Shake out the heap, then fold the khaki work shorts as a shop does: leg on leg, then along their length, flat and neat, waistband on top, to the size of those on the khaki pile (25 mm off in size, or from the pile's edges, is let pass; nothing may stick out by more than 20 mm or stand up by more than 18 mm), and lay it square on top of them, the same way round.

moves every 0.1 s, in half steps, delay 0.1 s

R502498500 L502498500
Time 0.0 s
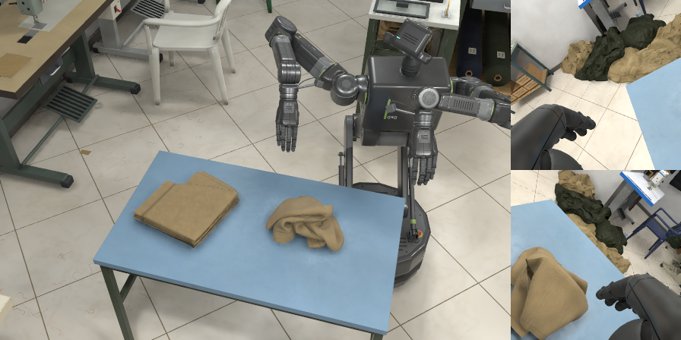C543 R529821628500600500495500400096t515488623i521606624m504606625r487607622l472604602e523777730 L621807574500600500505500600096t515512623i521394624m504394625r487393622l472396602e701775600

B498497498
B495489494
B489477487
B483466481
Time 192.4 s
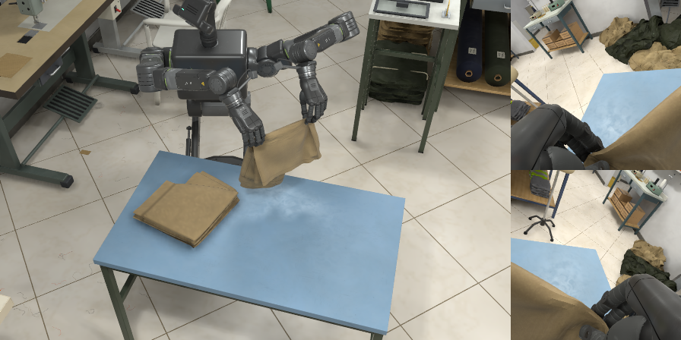C543 R498801603514599506560496420000t524547621i522564627m503555624r487551622l472553609e409775656 L541801629490599491455504589000t518456622i521440626m503443625r488449619l472447609e579767721

hold
hold
hold
hold
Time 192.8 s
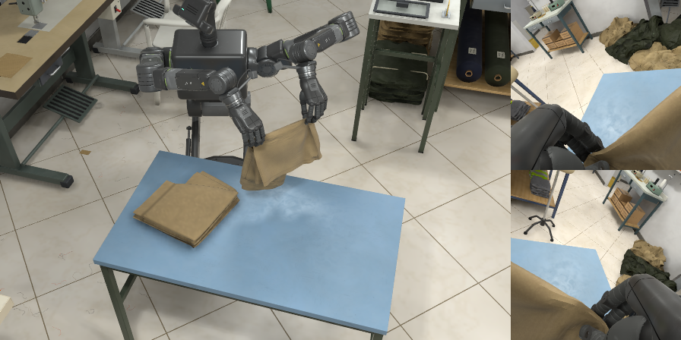C543 R498801603514599506560496420000t524547621i522564627m503555624r487551622l472553609e409775656 L541801629490599491455504589000t518456622i521440626m503443625r488449619l472447609e579767721

hold
hold
hold
hold
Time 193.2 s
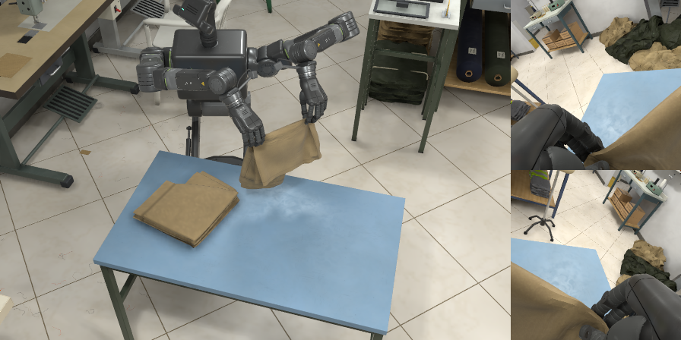C543 R498801603514599506560496420000t524547621i522564627m503555624r487551622l472553609e409775656 L541801629490599491455504589000t518456622i521440626m503443625r488449619l472447609e579767721

hold
hold
hold
hold
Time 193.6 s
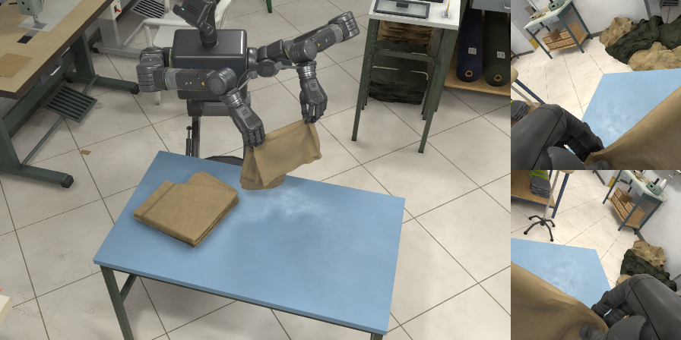C543 R498801603514599506560496420000t524547621i522564627m503555624r487551622l472553609e409775656 L541801629490599491455504589000t518456622i521440626m503443625r488449619l472447609e579767721

hold
hold
hold
hold
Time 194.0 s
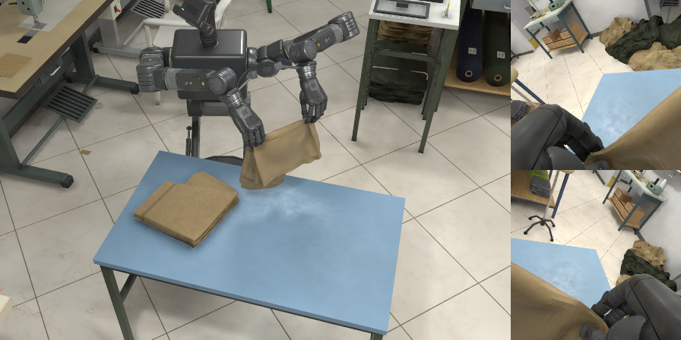C543 R498801603514599506560496420000t524547621i522564627m503555624r487551622l472553609e409775656 L541801629490599491455504589000t518456622i521440626m503443625r488449619l472447609e579767721

hold
hold
hold
hold
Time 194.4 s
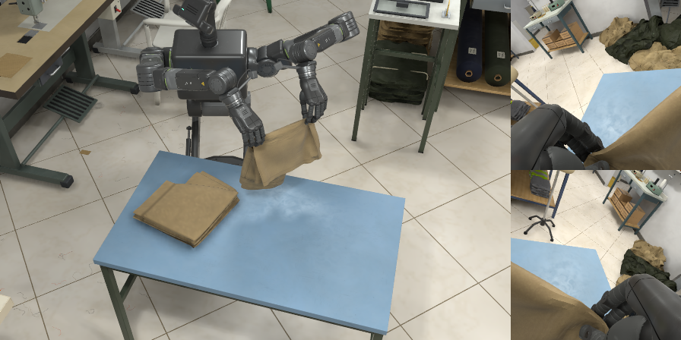C543 R498801603514599506560496420000t524547621i522564627m503555624r487551622l472553609e409775656 L541801629490599491455504589000t518456622i521440626m503443625r488449619l472447609e579767721

hold
hold
hold
hold
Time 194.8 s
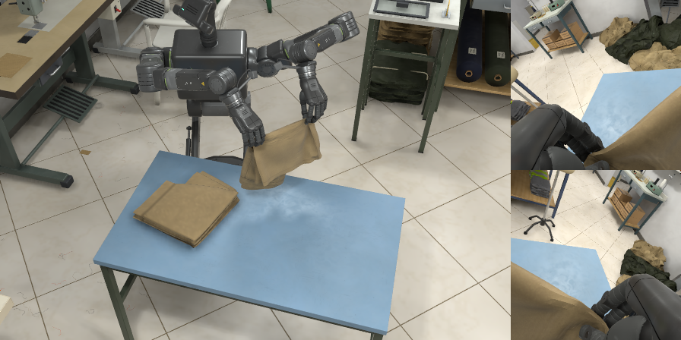C543 R498801603514599506560496420000t524547621i522564627m503555624r487551622l472553609e409775656 L541801629490599491455504589000t518456622i521440626m503443625r488449619l472447609e579767721

hold
R500500502496500497500 L501500504496500497500
R504504503493502497500 L505504505491500496500
R507508503489502494500 L509510504487500495500
R509510504487500492500 L511510504487500493500
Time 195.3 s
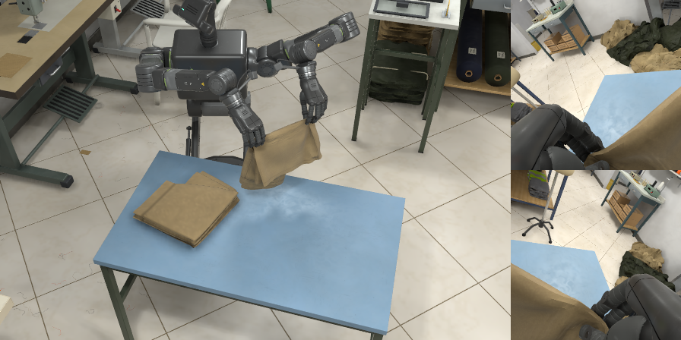C543 R498801603515599503560494420000t524547621i522564627m503555624r487551622l472553609e408775656 L541801629491599488455507589000t518456622i521440626m503443625r488449619l472447609e580768722

R509512504486500489500 L511512504485500491500
R511514504486500487500 L511514504483500491500
R513514507484500487500 L511514504481500490500
R513514507484500487500 L515516507481500490500
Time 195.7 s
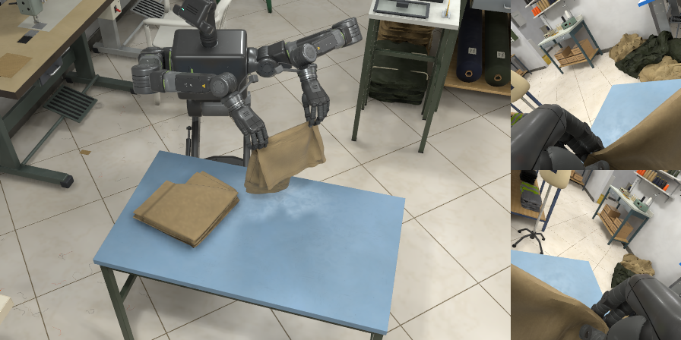C543 R501804603521597494559482421000t524548621i522564627m503555624r487551622l472553609e404777655 L544804629496597478456518588000t518456622i521440626m503443625r488449619l472447609e583775724

R513516505484500487500 L515516507481500490500
R511514504484500487500 L513516505481500490500
R511514504484500489500 L511514504483500491500
R509512504486500489500e496500499 L509510504485500491500
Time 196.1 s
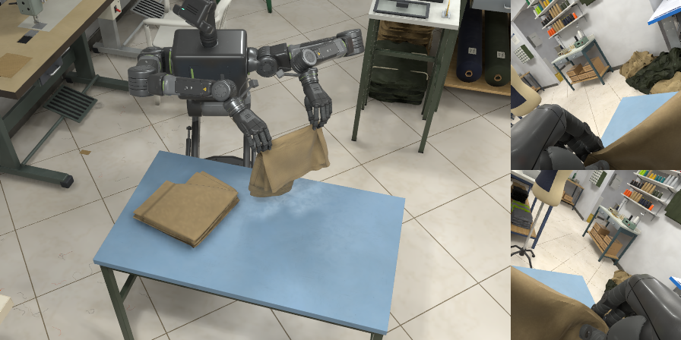C543 R505808603530594483557469424000t524548621i522564627m503555624r487551622l472553609e401778654 L548808629502594466457532585000t518456622i521440626m503443625r488449619l472447609e588788725

R509510504490500490500 L509508504487500493500
R506506503491500492500 L507508503491500494500t504464478
R502502502 L502504502494500497500
R499498504496500497500
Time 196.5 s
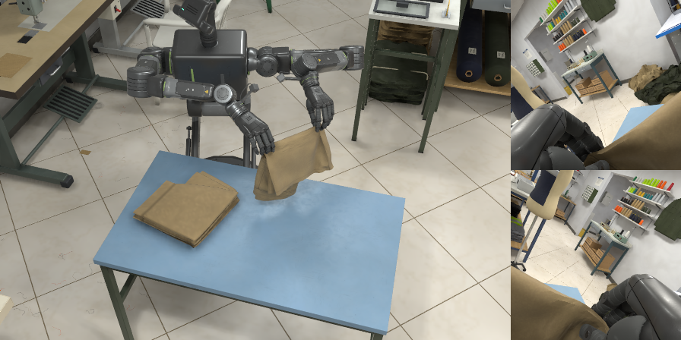C543 R507811603535590476554459427000t524548621i522564627m503555624r487551622l472553609e400779654 L550811629506590457459541582000t518456622i521440626m503443625r488449619l472447609e590803723

Lt504464477m502513494l500501500
R497496504 L497496504
hold
Li498529486
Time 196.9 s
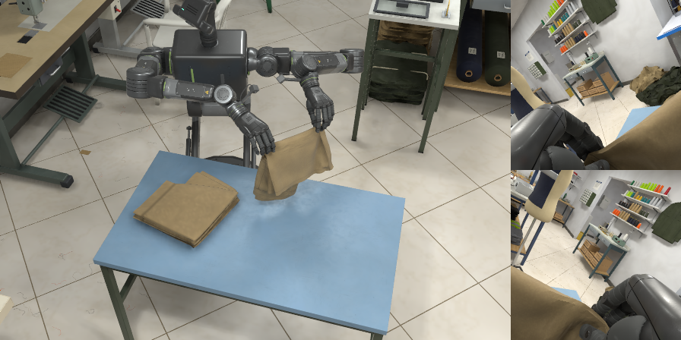C543 R507811603536590474554457427000t524548621i522564627m503555624r487551622l472553609e399779654 L550811629506590457459542581000t518455622i521440626m504443625r488449619l472448610e590805723

hold
hold
hold
hold
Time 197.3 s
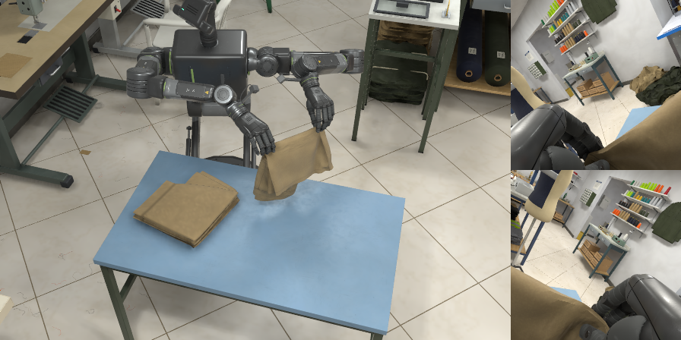C543 R507811603536590475554458427000t524548621i522564627m503555624r487551622l472553609e399779653 L551811629506590457459542581000t518455622i521440626m505443625r488449619l472448609e590805723

hold
hold
hold
hold
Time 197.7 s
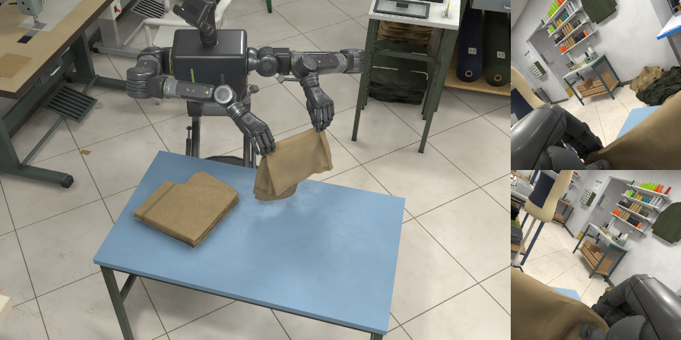C543 R507811603536590475554458427000t524548621i522564627m503555624r487551622l472553609e399779653 L551811629506590457459542581000t518455622i521440626m505443625r488449619l472448609e590805723

hold
hold
hold
hold
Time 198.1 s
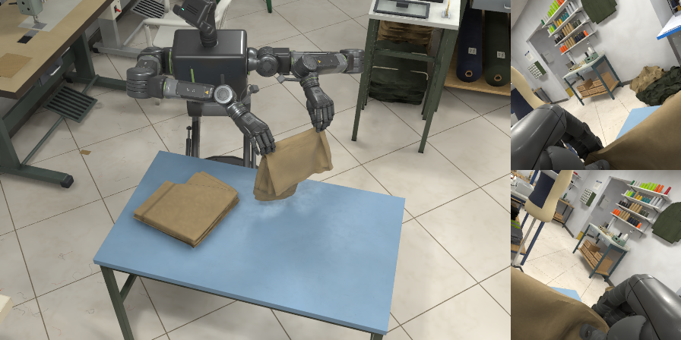C543 R507811603536590475554458427000t524548621i522564627m503555624r487551622l472553609e399779653 L551811629506590457459542581000t518455622i521440626m505443625r488449619l472448609e590805723

hold
hold
hold
hold
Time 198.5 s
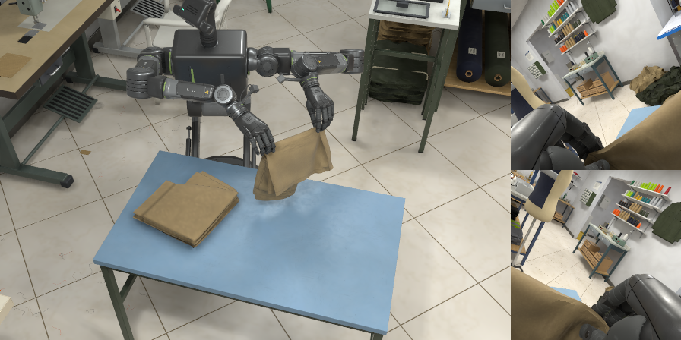C543 R507811603536590475554458427000t524548621i522564627m503555624r487551622l472553609e399779653 L551811629506590457459542581000t518455622i521440626m505443625r488449619l472448609e590805723

hold
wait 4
Le501520494
Le500528488
Le497554473
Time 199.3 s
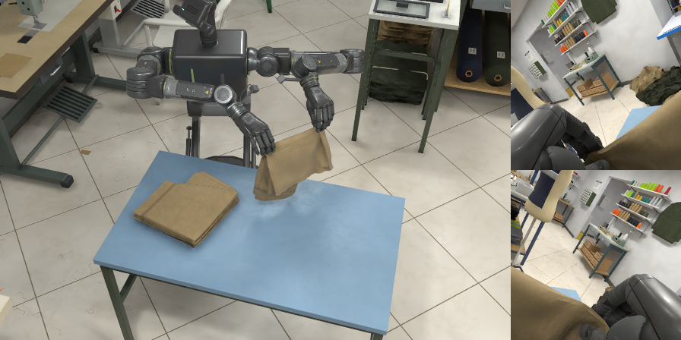C543 R507811603536590475554458427000t524548621i522564627m503555624r487551622l472553609e399779653 L551811629506590457459542581000t518455622i521440626m505443625r488449619l472448609e590805723

Le492596446
Le485606430
R491496496 L487494495
R477492492502500500500 L479492494
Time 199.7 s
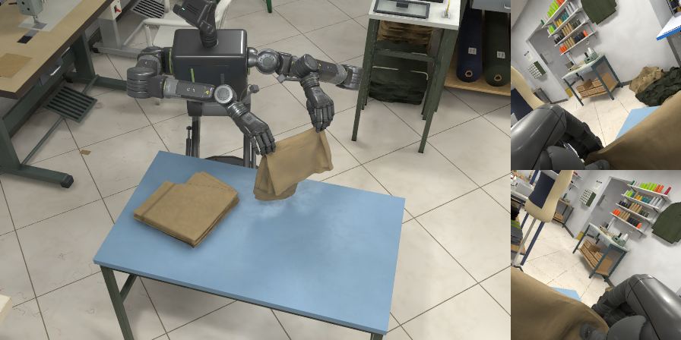C543 R507811603536590475554458427000t524548621i522564627m503555624r487551622l472553609e399779654 L550811629506590457460542581000t518455622i521440626m505443625r488449619l472448609e589818715

R465486489504498501500 L465486491500500502500
R460486486 L457488490502500502500
R459490482504496501500 L456488488504498503500
R456490484504496503500 L454488487504498503500e471506427
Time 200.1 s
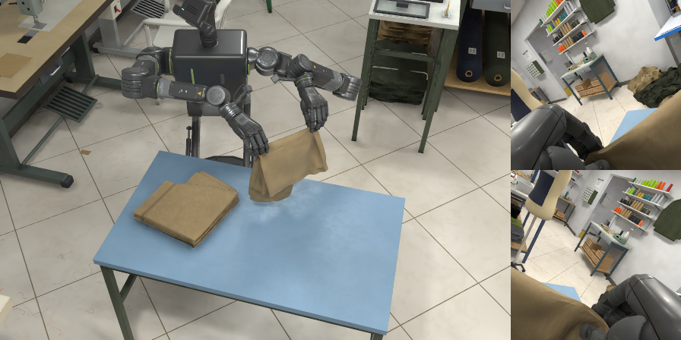C543 R501809600536590477555459427000t524548621i522564627m503555624r487551622l472553609e395779653 L544809627505590457459541582000t518455622i521440626m505443625r488449619l472448609e586822704

R452488483504496503500 L449488488504498503500e475492436
R450486484504496503500 L447488490504500503500e474482442
R448488484504496503500 L443486489504500503500e471478440
R444486481506496503500 L441486489504498503500e468474441
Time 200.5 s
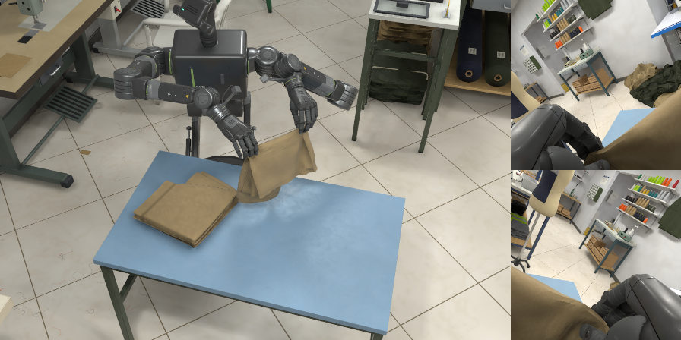C543 R492808596535592480558463428000t524548621i522564627m503555624r487551622l472553609e389780654 L534808624504592460458538582000t518455622i521440626m505443625r488449619l472448609e580821690

R443488481506496503500 L439486489506498503500e468468443
R440486483506494501500 L437488490506498503500e470454452
R438488484506494503500 L434488492506498503500e478438463
R438486484506494503500 L432486493505498505500e477430469
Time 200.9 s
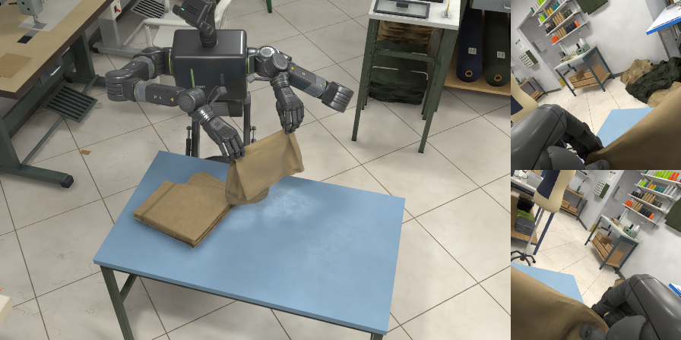C543 R481806592534593485561467428000t524548621i522564627m503555624r487551622l472553609e382782654 L522806622502593463456534583000t518455622i521440626m505443625r488449619l472448609e573814678

R437486486506494503500 L430486493505498505500e471430468
R434488485507494503500 L428488495505498505500e464432467
R433490487507494505500 L427490496505498505500e457436468
R433490489507494505500 L427488498507496505500e451438466
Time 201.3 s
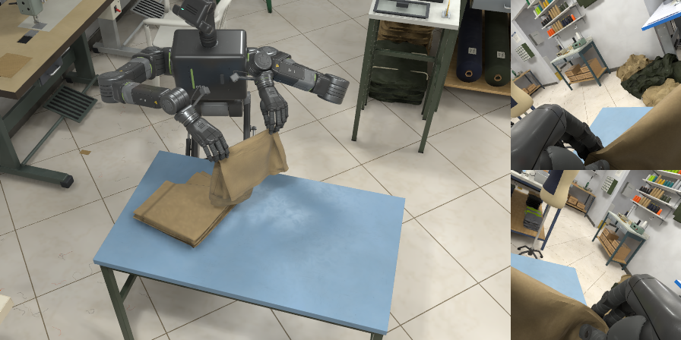C543 R468804589531595491565472430000t524548621i522564627m503555624r487551622l472553609e375784655 L508804620500594467453529583000t518455622i521440626m505443625r488449619l472448609e567800672

R432488491507494505500 L427490500507496505500e451440470
R430490493507494505500 L422490502507496505500e445444469
R430488495507494507500 L422490504507496507500e444440475
R431494497507494507500 L421492508509496506500e441440481
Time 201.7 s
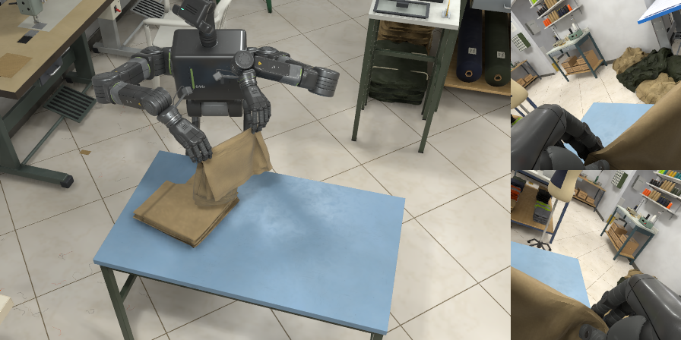C543 R454803587528596496569477431000t524548621i522564627m503555624r487551622l472553609e370786656 L493803620498596472450523583000t518455622i521440626m505443625r488449619l472448609e557788666

R431490501507492507500 L423490510509496506500e443434489
R432494503507492507500 L424494512507496505500e438438492
R432492505507494507500 L424494514507494507500e436440496
R433494508509494508500 L425494518509494508500e435442500
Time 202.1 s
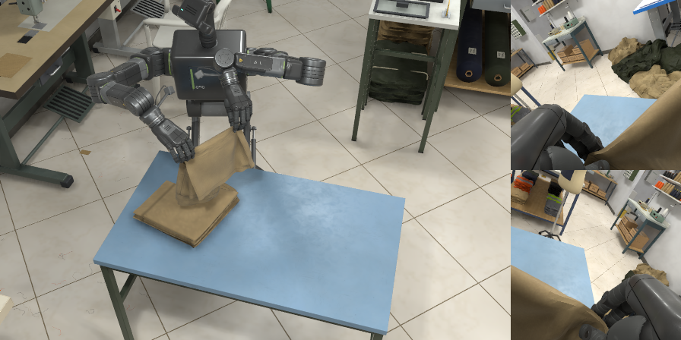C543 R440802587523597502573484434000t524548621i522564627m503555624r487551622l472553609e366786658 L478802622495597477446516583000t518455622i521440626m505443625r488449619l472448609e545775663

R435494512509494508500 L427494521509494508500e433450500
R436496514507492507500 L427496523509494506500e432466493
R438496515507492507500 L428498525509494506500
R438498517506492509500 L430498525509492508500
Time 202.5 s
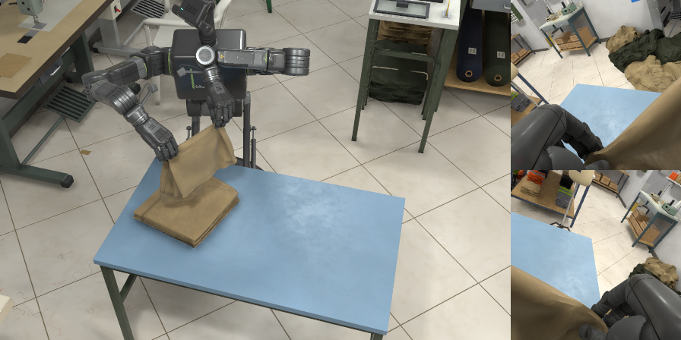C543 R427802589518598508577491437000t524548621i522564627m503555624r487551622l472553609e362786660 L462802626491598483442509581000t518455622i521440626m505443625r488449619l472448609e532765662

R442498518508494510500 L432500526509492508500
R441498519508494510500 L432500528509494508500
R443500522506492509500 L433500530509494508500
R445500522506492509500 L435500531509494508500
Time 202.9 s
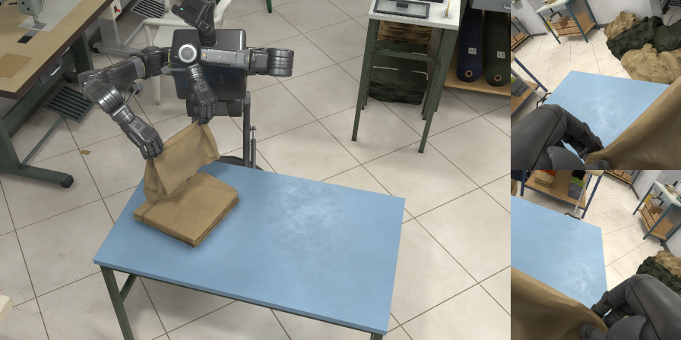C543 R414802593511598514580499440000t524548621i522564627m503554624r487551622l472553609e358786662 L448802631487599489438501578000t518456622i521440626m505443625r488449619l472448609e518764660

R447500523506492509500e486492512 L437502531507492507500e439496501
R451500523506494509500 L441502532507492507500e442496503
R450500525506494511500 L443502532509494508500e446498504
R454502526506494511500 L443502532509494508500
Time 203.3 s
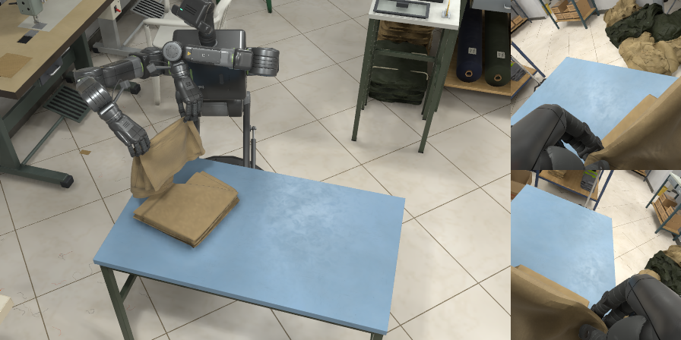C543 R403803597505598518583506445000t525548621i522564627m503554624r487551622l472553609e354785665 L435803637483598493434494575000t518456622i521440626m505443625r488449619l472448609e506763660

R454504526506494509500 L445504532509494508500
R458504527506494509500 L449504533507494507500
R459502525506494509500 L451504532507494507500
R463502526504494509500 L455504532507494507500
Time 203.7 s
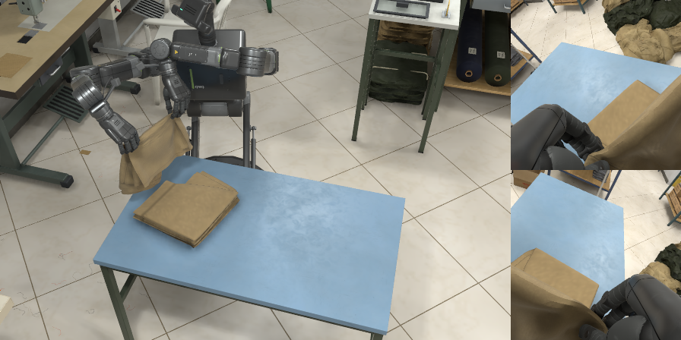C543 R393804602497597522585514449000t525548621i522564627m503554624r487551622l472553609e350785667 L423804643478598498431486572000t518456622i521440626m505443625r488449619l472448609e495764661

R465502526504494509500 L458504531507494507500
R467502526504494509500 L460504531505496507500
R469502525505496507500 L462504529505496507500
R471502523505496507500 L464504528505496507500
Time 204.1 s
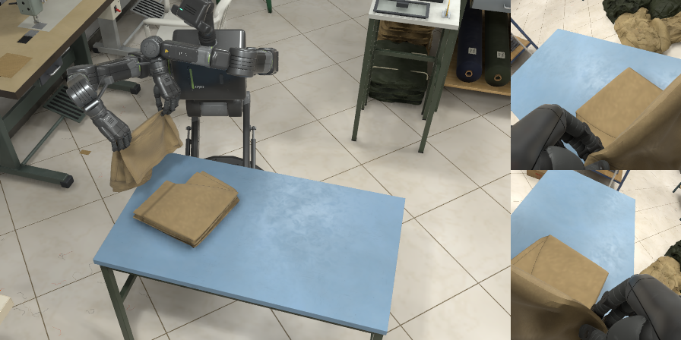C543 R385805607491596525586520452000t525548621i522564627m503554624r487551622l472553609e346786670 L414806649474597501430480568000t518456622i521440626m505443625r488449619l472448609e487765662

R473502523505496507500 L466504528505496507500
R476502522503496507500 L470502527505496505500
R485500517501496504500 L480502521
R494498511502498502500 L490500512502498502500e486512499
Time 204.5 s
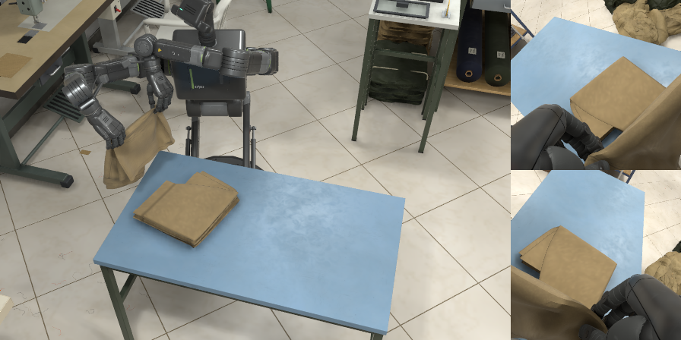C543 R380807611486595527586525455000t525548621i522564627m503554624r487551622l472553609e343787672 L407807654471596503428476565000t518456622i521440626m505443625r488449619l472448609e481766664

hold
hold
hold
L504496503
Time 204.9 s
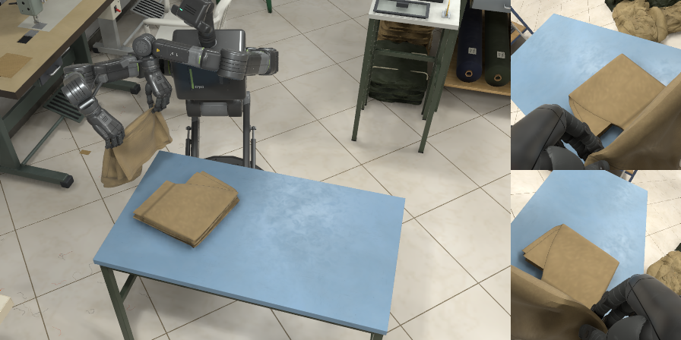C543 R379807612486595527586526456000t525548621i522564627m503554624r487551622l472553609e343787673 L406807655470595504428475565000t518456622i521440626m505443625r488449619l472448609e479768664

R502496502
L506496503
R504496503 L508496501
R506496503
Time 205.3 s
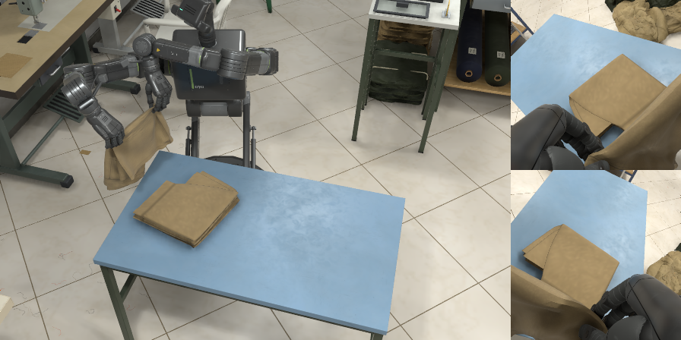C543 R379807612486595527586526456000t525548621i522564627m503554624r487551622l472553609e343787673 L406807655470595503428475565000t518456622i521440626m505443625r488449619l472448609e479768664

hold
hold
hold
hold
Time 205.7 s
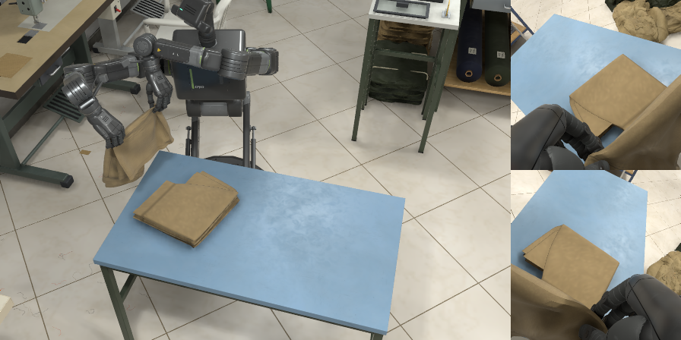C543 R379807612486595527586526456000t525548621i522564627m503554624r487551622l472553609e343787673 L407807655470595504428475565000t518456622i521440626m505443625r488449619l472448609e480768663

hold
hold
hold
hold
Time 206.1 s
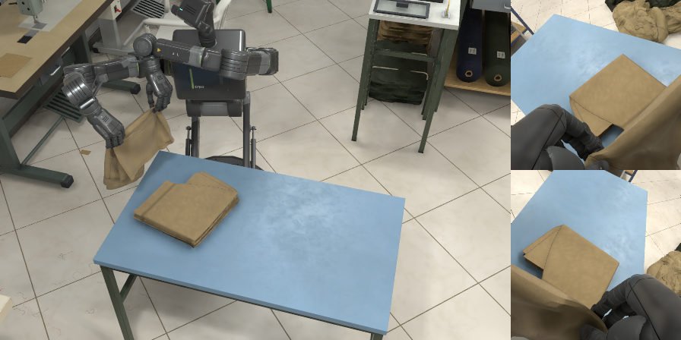C543 R379807612486595527586526456000t525548621i522564627m503554624r487551622l472553609e343787673 L407807655470595504428475565000t518456622i521440626m505443625r488449619l472448609e480768663

hold
hold
hold
hold
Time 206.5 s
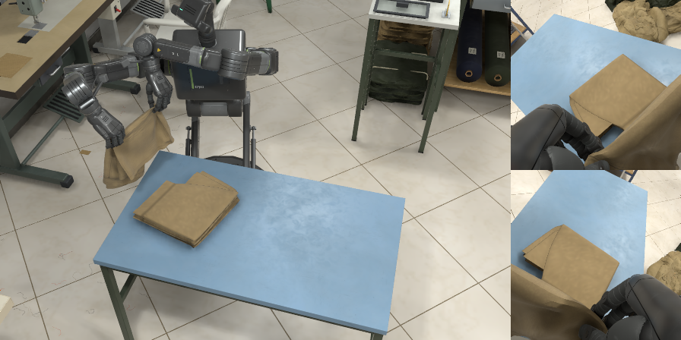C543 R379807612486595527586526456000t525548621i522564627m503554624r487551622l472553609e343787673 L407807655470595504428475565000t518456622i521440626m505443625r488449619l472448609e480768663

hold
hold
hold
hold
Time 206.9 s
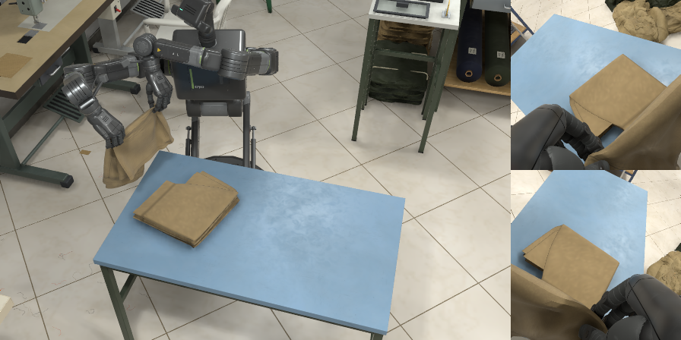C543 R379807612486595527586526456000t525548621i522564627m503554624r487551622l472553609e343787673 L407807655470595504428475565000t518456622i521440626m505443625r488449619l472448609e480768663

hold
hold
hold
hold
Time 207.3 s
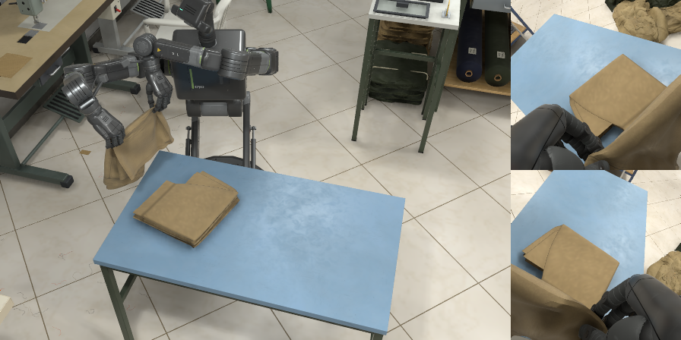C543 R379807612486595527586526456000t525548621i522564627m503554624r487551622l472553609e343787673 L407807655470595504428475565000t518456622i521440626m505443625r488449619l472448609e480768663

hold
hold
hold
hold
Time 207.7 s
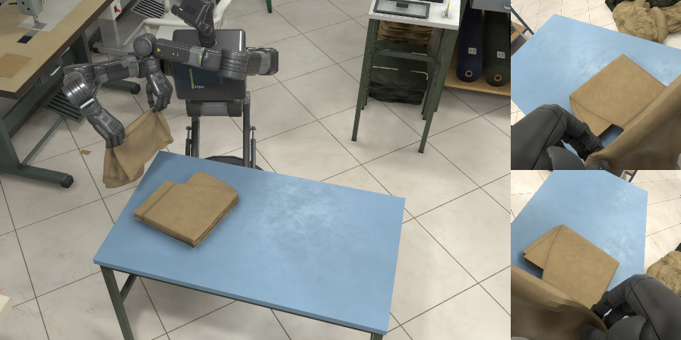C543 R379807612486595527586526456000t525548621i522564627m503554624r487551622l472553609e343787673 L407807655470595504428475565000t518456622i521440626m505443625r488449619l472448609e480768663

hold
hold
hold
hold
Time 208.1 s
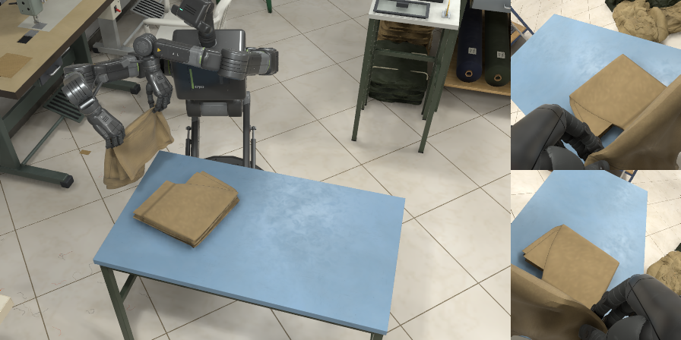C543 R379807612486595527586526456000t525548621i522564627m503554624r487551622l472553609e343787673 L407807655470595504428475565000t518456622i521440626m505443625r488449619l472448609e480768663

R504506501500500502500 L502508502502500500500e500500500
R504518499 L502518502e502498500
R504528499 L502526502e504494503
R504530501 L504528501e505490505
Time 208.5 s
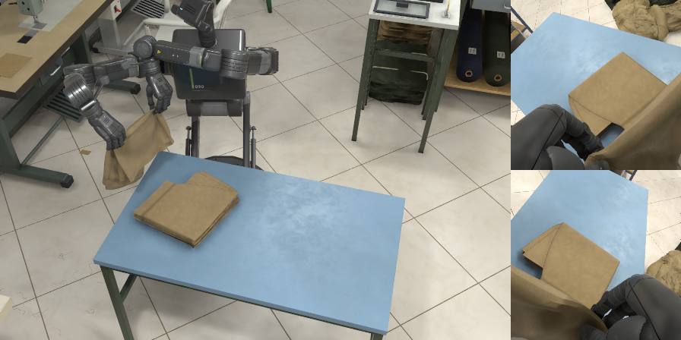C543 R380809612485595527586526456000t525548621i522564627m503554624r487551622l472553609e342787673 L407810655470595504428474565000t518456622i521440626m505443625r488449619l472448609e480767663

R504530501e493510503 L506530501e507486507
R506530499 L508530500e509484508
R509528498 L508530500e504484509
R511530498 L511530498e504496501
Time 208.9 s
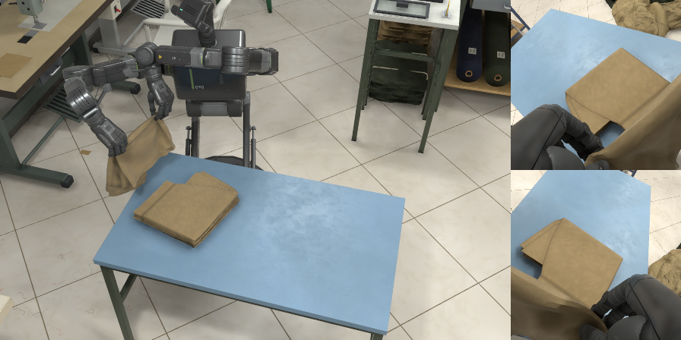C543 R380816611485595527586526456000t525548621i522564627m503554624r487551622l472553609e341790674 L407816654470595504428474565000t518456622i521440626m505443625r488449619l472448609e481765665

R513530494500500502500 L515530495502500500500e510506492
R518528491 L520528492502500502500
R529526485502500502500 L529526487502500502500
R536526482502500502500 L536526482502500502500
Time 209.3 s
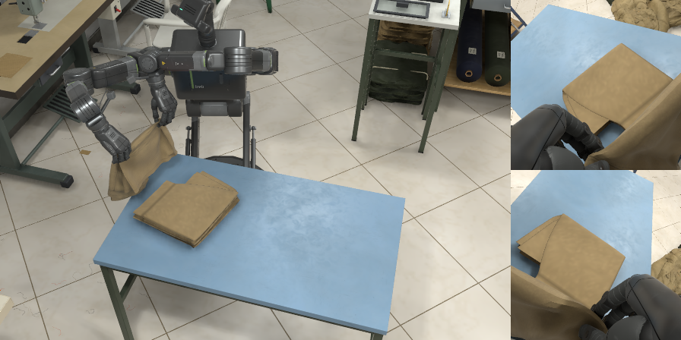C543 R383822610484595527586527456000t525548621i522564627m503554624r487551622l472553609e341792673 L410823653469595505429473565000t518456622i521440626m505443625r488449619l472448609e484764664

R541524477501500504500 L541526477504500503500
R543522476501500504500 L545524476503500505500
R548524474501500504500 L548524474e548526474
R548524474501500504500 L548524474502500502500e549526477
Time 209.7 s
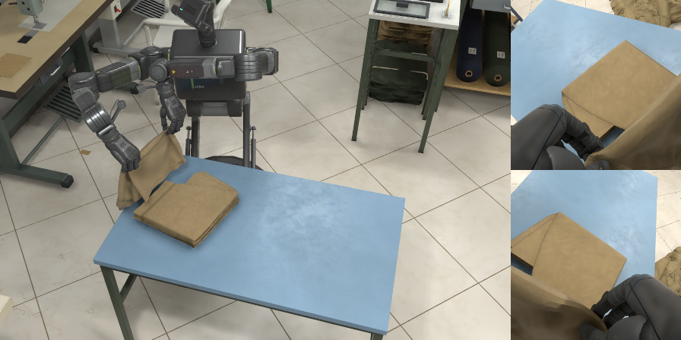C543 R391828605482594529585529457000t525548621i522564627m503554624r487551622l472553609e346794668 L418828648467594507429470564000t518456622i521440626m505443625r488449619l472448609e492768659

R543526476 L543526478504500503500e541528479
R541526479502500502500 L541526479e544522484
R538528481 L541528479e535522486
R536526480499500504500 L538528481502500502500e537520489
